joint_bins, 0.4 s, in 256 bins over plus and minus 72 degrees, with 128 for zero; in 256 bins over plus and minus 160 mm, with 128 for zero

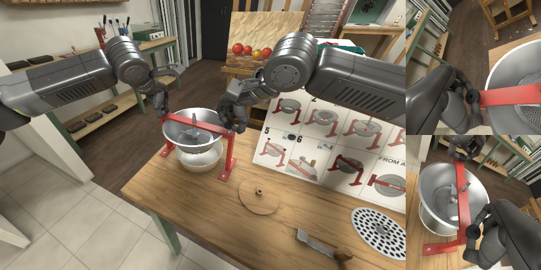R joints 114 28 -84 99 86 -69 32, 522 -3 1003, 1 0 -100, 74 67 1, 11, tips 18 28 107, 18 64 108, 7 45 63, -10 43 55, -22 42 51. L joints 118 46 -92 97 73 -79 58, 591 219 991, 0 0 -100, -100 -10 0, 11, tips 17 -29 107, 17 -64 108, 6 -45 63, -10 -43 56, -22 -42 50. Torso joints 186. Base. Camera 164 15 1278, 75 13 -65, 15 -99 -2

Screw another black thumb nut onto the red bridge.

127 128 128 128 127 128 128 0 128 128 128 128 128 128 128 128 128 128 128 128 128 128 128 128 128 128 128 128 128 128 0 128 128 128 128 128 128 128 128 128 128 128 128 128 128 128 128 128 128 128
